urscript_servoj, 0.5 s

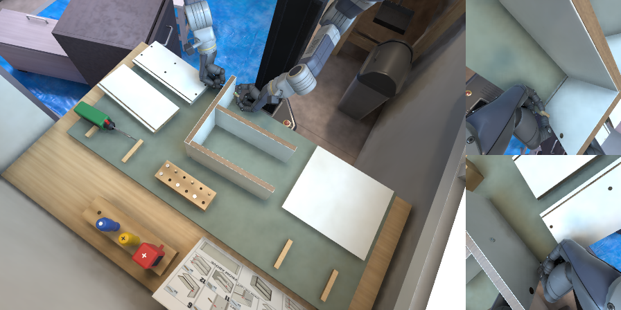R joints 79 40 -123 112 42 -62 122, 328 -30 71, -4 87 -50, 35 -45 -82, 0, tips 21 44 80, 18 46 124, 6 43 75, -10 40 67, -23 39 59. L joints 30 -23 -29 108 28 -77 73, 318 10 62, 5 -97 -26, -33 -26 91, 4, tips 18 -33 105, 19 -58 108, 6 -45 63, -10 -43 56, -22 -42 51. Torso joints 683. Base. Camera 786 240 840, -33 -14 -93, -55 83 7
servoj([1.3768, 0.6946, -2.1427, 1.9619, 0.7290, -1.0869, 2.1245]) # right
rq_move(255) # right
set_thumb([0.021, 0.044, 0.080]) # right
set_index([0.018, 0.046, 0.124]) # right
set_middle([0.006, 0.043, 0.075]) # right
set_ring([-0.010, 0.040, 0.067]) # right
set_little([-0.023, 0.039, 0.059]) # right
servoj([0.5279, -0.3986, -0.5096, 1.8901, 0.4964, -1.3390, 1.2760]) # left
rq_move(245) # left
set_thumb([0.018, -0.033, 0.105]) # left
set_index([0.019, -0.058, 0.108]) # left
set_middle([0.006, -0.045, 0.063]) # left
set_ring([-0.010, -0.043, 0.056]) # left
set_little([-0.022, -0.042, 0.051]) # left
set_torso([0.683])
set_base([0.000, 0.000, 0.0000])

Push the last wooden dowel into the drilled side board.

servoj([1.4021, 0.7204, -2.1500, 1.9642, 0.7568, -1.0727, 2.1010]) # right
set_index([0.017, 0.048, 0.125]) # right
set_ring([-0.010, 0.040, 0.066]) # right
set_little([-0.022, 0.038, 0.060]) # right
servoj([0.5430, -0.3944, -0.4333, 1.9059, 0.5333, -1.4013, 1.2178]) # left
rq_move(239) # left
set_index([0.018, -0.063, 0.108]) # left
